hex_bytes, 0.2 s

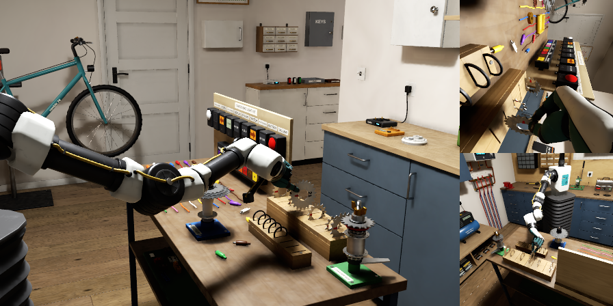R 188 451 1322, 75 58 33, -39 -2 92, 0, tips 15 40 124, 17 51 125, 6 44 63, -10 41 56, -22 42 51. Base. Camera 581, 0 25 97, 100 -1 0

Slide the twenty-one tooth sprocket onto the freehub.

75485571C856801750FFF8008008008008008008008008008018167F9800800800800800800
